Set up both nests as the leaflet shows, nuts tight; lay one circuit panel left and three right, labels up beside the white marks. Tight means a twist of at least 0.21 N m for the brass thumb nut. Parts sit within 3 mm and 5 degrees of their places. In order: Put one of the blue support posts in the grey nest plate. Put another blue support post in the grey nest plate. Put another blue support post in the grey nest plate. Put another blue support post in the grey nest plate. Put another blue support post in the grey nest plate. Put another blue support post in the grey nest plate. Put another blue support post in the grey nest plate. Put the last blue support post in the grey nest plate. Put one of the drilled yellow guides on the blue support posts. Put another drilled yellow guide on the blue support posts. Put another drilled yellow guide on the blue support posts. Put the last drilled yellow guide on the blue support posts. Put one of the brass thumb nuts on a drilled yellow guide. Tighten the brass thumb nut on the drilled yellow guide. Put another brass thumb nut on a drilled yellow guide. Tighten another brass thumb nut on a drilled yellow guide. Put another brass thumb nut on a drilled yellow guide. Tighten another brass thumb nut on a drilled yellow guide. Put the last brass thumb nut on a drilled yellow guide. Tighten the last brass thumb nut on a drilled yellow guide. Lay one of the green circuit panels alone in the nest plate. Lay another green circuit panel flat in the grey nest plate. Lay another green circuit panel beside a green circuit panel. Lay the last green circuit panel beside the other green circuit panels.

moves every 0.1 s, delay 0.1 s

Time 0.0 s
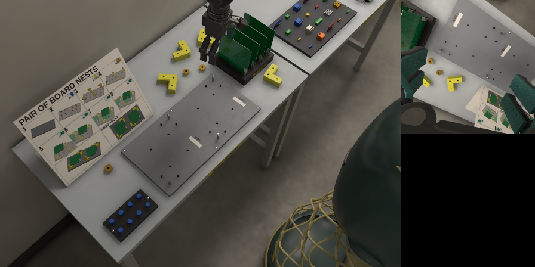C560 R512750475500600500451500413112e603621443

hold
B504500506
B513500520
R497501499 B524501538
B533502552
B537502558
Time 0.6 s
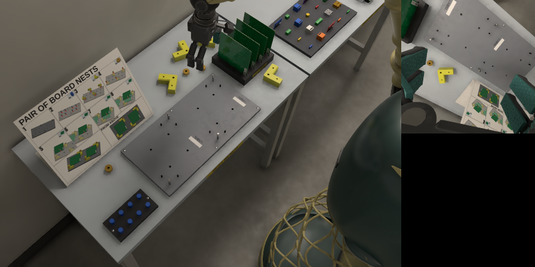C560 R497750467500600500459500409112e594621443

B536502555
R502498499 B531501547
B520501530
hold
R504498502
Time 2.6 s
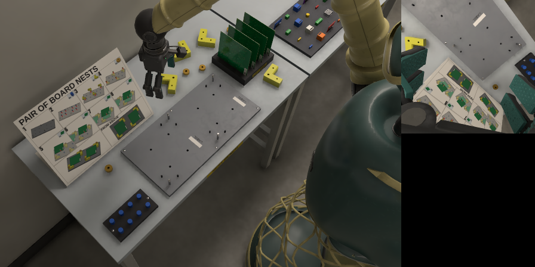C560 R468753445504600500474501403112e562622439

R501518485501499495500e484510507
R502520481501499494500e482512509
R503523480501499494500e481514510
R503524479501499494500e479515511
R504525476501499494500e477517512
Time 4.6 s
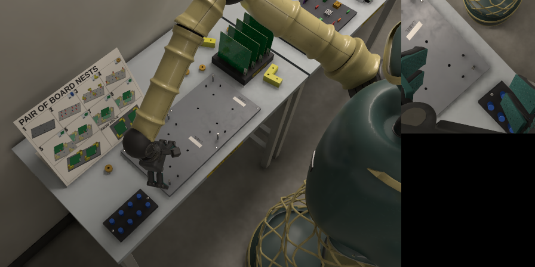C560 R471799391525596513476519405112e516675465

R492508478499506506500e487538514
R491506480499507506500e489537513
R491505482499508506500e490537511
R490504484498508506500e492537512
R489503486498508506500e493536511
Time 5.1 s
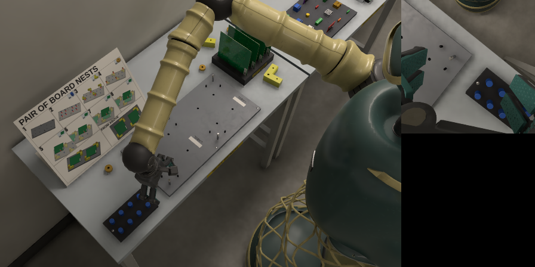C560 R466803380517598510462515409112e509695471

R488502489498509506500e495533511
R488502490498510506500e496531509
R489501492498509505500e497531509
R489501494498509505500e498527508
R489500496498509505500e499525508
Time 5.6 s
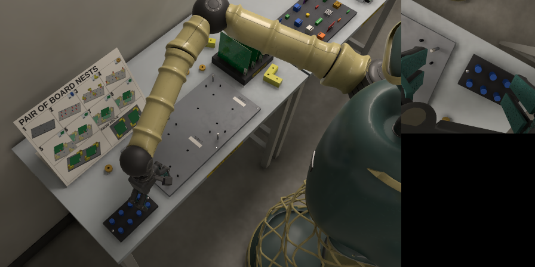C560 R460803374508600504446508416112e506713477

R491500497499508504500e499521505
R492500498499507503500e500518505
R492500498499506503500e500516504
R493500499499505503500e500513503
R495500499499504502500e500509502
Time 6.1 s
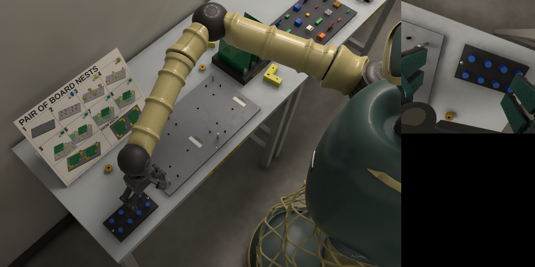C560 R455803373502600501434502425112e506725479

R497500499499503501500e501509504
R498500500499502501500e500505501
Re500503501
hold
hold
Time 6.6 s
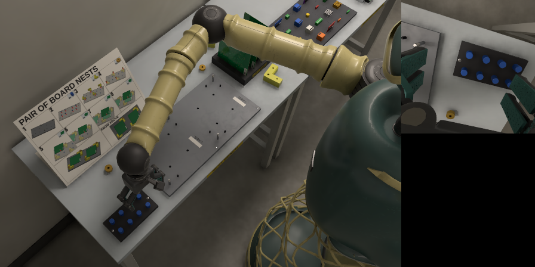C560 R454803373500600500431500427112e506728480

hold
R500505500500500500460
R500513499500500500460
R500524499501500500460e498512496
R500530499501500500460e497517498
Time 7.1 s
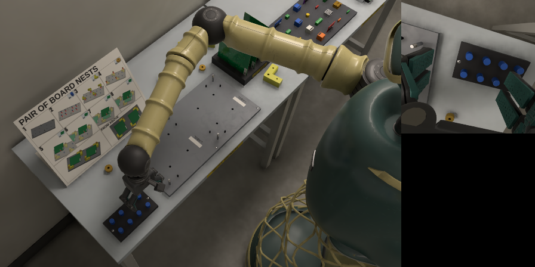C560 R454807373500600500431500427089e506729480

R500526499500500500460e498515499
R499515500500500501469e499509499
R501508500e499505500
R501503500500500500500e500502501
R500500500e499499501
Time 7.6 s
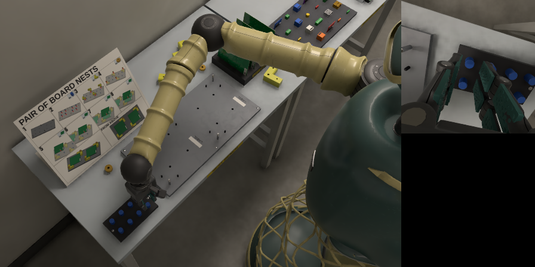C560 R454817373500600501431500427030e505736479

hold
R501501499
R502507497
R503515496
R502519497e499512497
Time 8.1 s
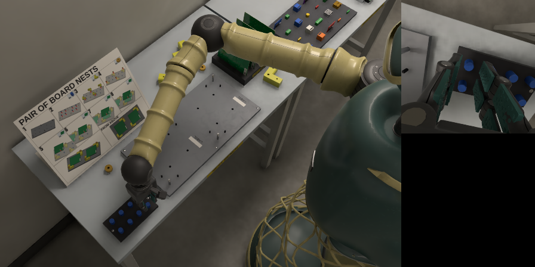C560 R454820372500600500431500427030e505736479

R501519499500500500477
R501512500
hold
hold
R500498500
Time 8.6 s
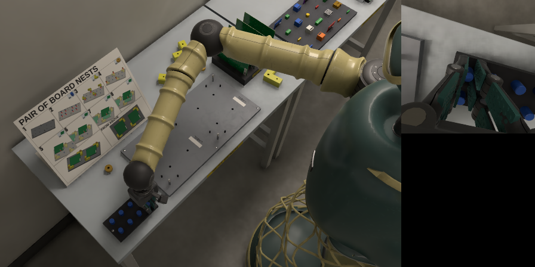C560 R455826372500600501431500427012e504740478

R500491500
R501482501e501491503
R503470505
R506464512e507482516
R512470529e515485532
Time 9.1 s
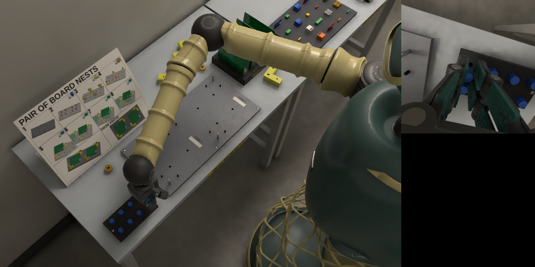C560 R455816373500600501431500427011e505736479

R520486546e523491545
R523496555e529493551
R523499557e532496551
R522500552e531497545
R520502545e530499540
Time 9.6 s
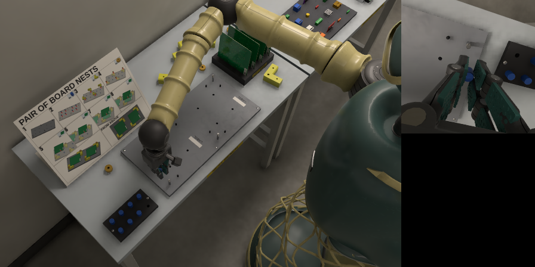C560 R466810399499600500431500427011e518730502

R513505530
R506506515
R501503505
hold
hold
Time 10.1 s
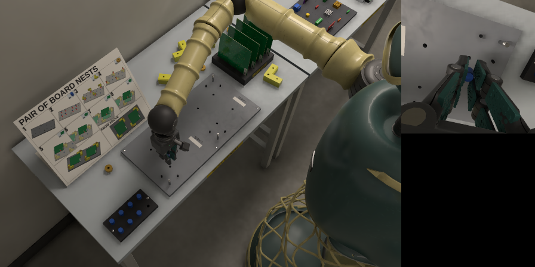C560 R471812410500600500431500427011e527730513

hold
R501506498
R502513496500499500500
R502521496e498512499
R501525498e498517499
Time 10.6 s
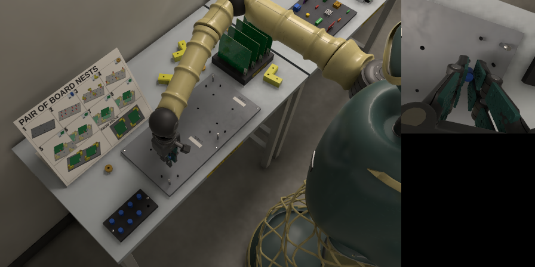C560 R471816409500600501432501427011e527731513

R500522500
R500516500
R500511500
R501509500
R500507500
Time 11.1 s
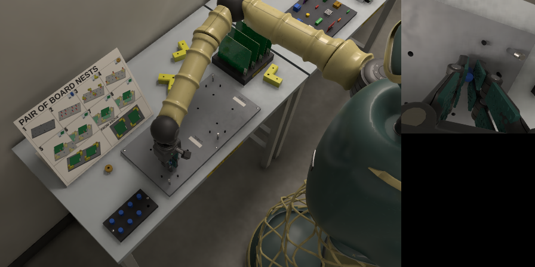C560 R472825409500600500432500427011e526737512

hold
hold
R500500500
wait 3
R500500499500500500519
hold
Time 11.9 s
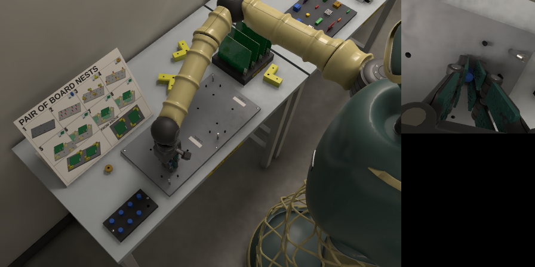C560 R472826409500600500432500427011e526737512

hold
hold
R500496500
R500489500
R498481498
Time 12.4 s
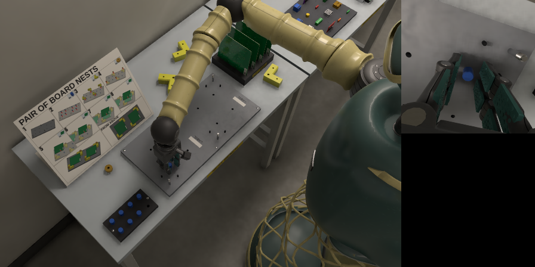C560 R472825409500600500432500427031e526737512

R494472492e496488495
R487472482e489488486
R476483467e477495470
R467494456e469501457
R463499451e468502451
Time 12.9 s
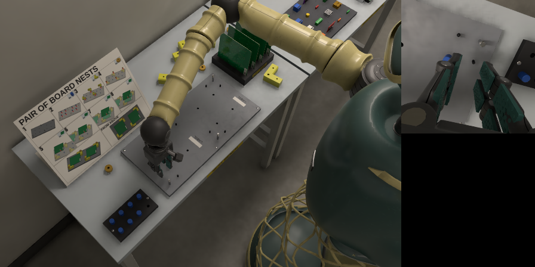C560 R464814399500600500432500427031e520732505

R465502453
R470503460e477506457
R478505471e485509470
R488509484
R496509495
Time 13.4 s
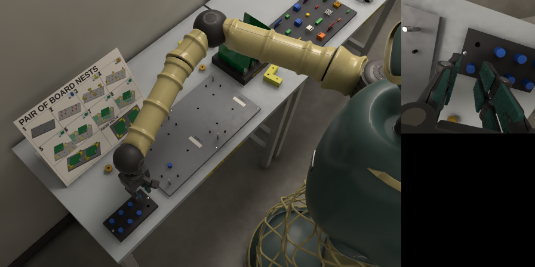C560 R448815379501600501432501427031e507734482

R500506500
hold
R500500500
hold
R499503501
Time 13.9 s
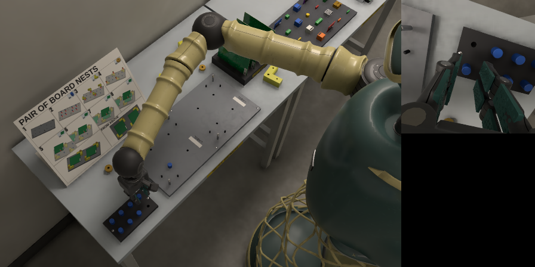C560 R448817378500600500432500427031e506735480

R498511502
R498518503
R498520502e501513501
R498516502500500500477
R499509501
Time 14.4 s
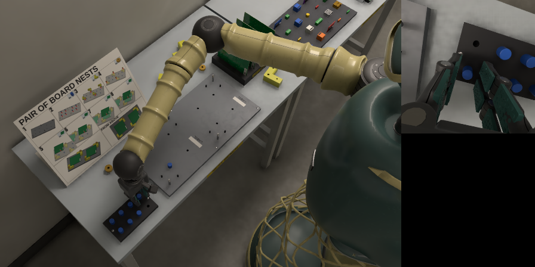C560 R447825379500600500432501427030e506739480

hold
hold
R500497500
R500490500500500500495
R501479501e500489504
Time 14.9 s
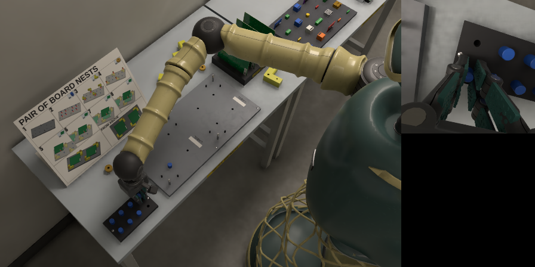C560 R446825379500600500432501427011e506740480

R502468505e503486508
R502465515
R504473533e514482528
R507487548e522492541
R508495557e526496545
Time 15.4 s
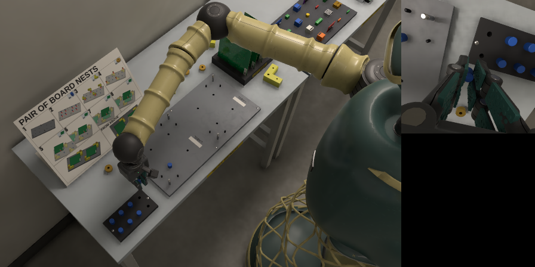C560 R448811389500600500432500427011e509732488

R508499559e528497544
R508500558e530499543
R507503554e528501537
R506509545e523502528
R505518533e516509519
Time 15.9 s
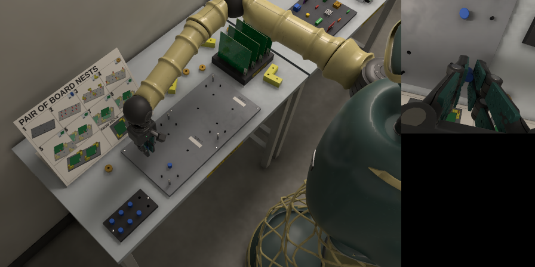C560 R452811419500600500432500427011e525731511

R502524516
R500526504
R500523499
R500514500
R501511500e501509501
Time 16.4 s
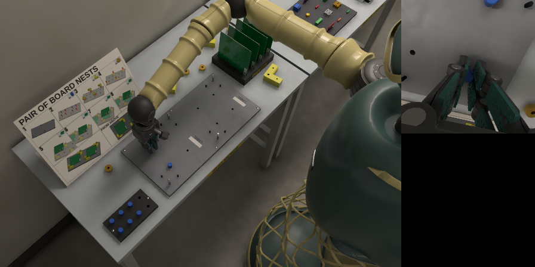C560 R453823426501600500432501427011e528735515

R500509500
hold
hold
R500500500500500500519
hold
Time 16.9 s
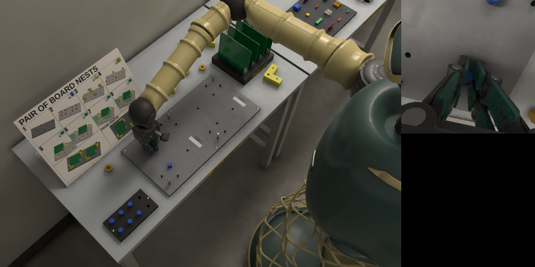C560 R453826426501600500432500427011e528738515

hold
hold
hold
R500493499
R500485499
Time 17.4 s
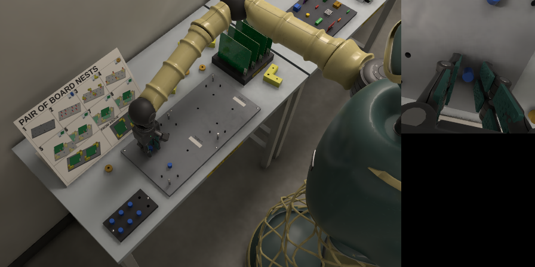C560 R453826426501600500432501427030e528738515

R500476495e500489500
R500470488
R498476471e487489485
R496488454e477497472
R495498442e470501461
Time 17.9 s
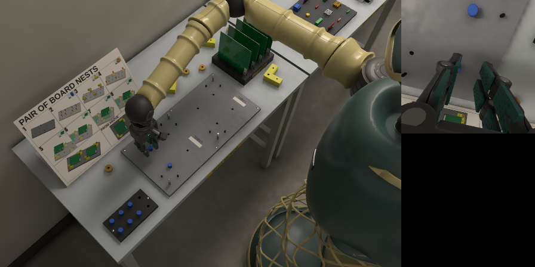C560 R453814417501600500432500427030e526732512

R495500439e471502459
R496499441e473500458
R496500441e474504456
R495499441e476503455
R495502441e478504454
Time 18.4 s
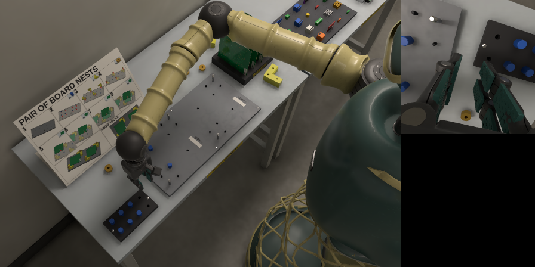C560 R450813386501600500432501427030e511733490

R496504448e482505458
R497504459e487505467
R499507476
R499508491
R500507499
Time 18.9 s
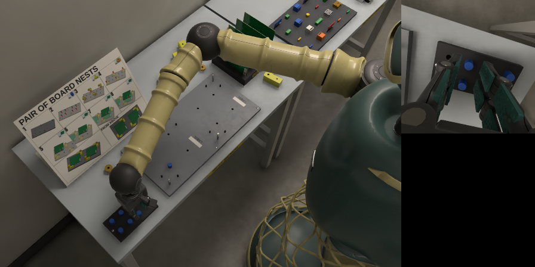C560 R448816364501600501432501427030e501735470

hold
hold
hold
R500508500
R500516500
R500520500e500513499
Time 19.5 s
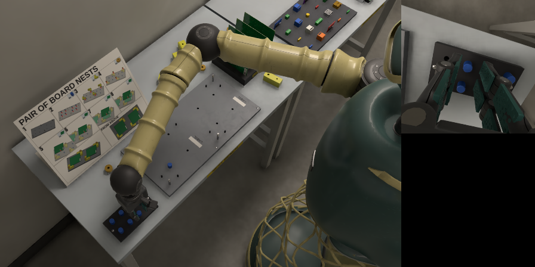C560 R448819364501600500432501427030e501737469

R499518500500500501477e500513499
R500511500
R500503500500500500500
hold
R500499500
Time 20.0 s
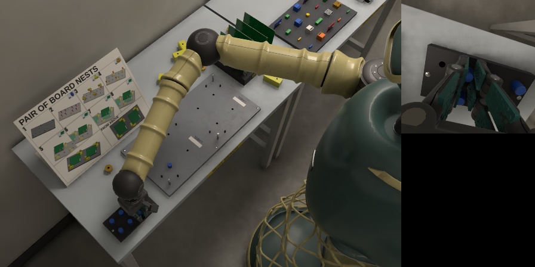C560 R448826365500600500432500427011e501741469

R500492500500500500496
R501483500
R503471503e502485507
R506464509
R515471523e510483527
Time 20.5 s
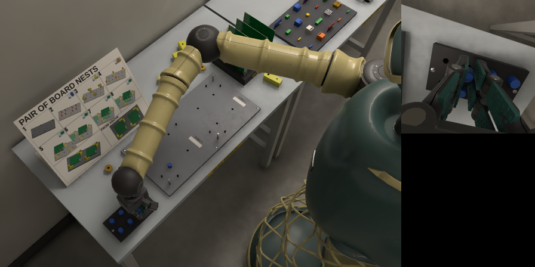C560 R448819365500600500432500427011e502737470

R524484537e517489541
R529493547e523494551
R531498550e526497552
R532499550e528494549
R533502550e531498549
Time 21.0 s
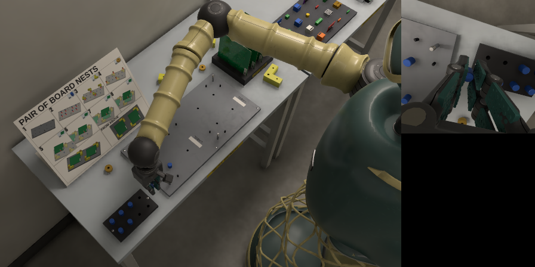C560 R460810384500600500432500427011e511731492

R532501550e534499549
R532500551e537497548
R533502551e540498547
R531501549e540499542
R527508542e535502534
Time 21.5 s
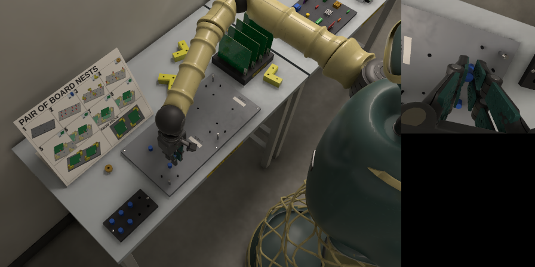C560 R478810411500600500432500427011e531729517

R521516532e528507526
R511524518e515511514
R504528506
R500523500
R500515499
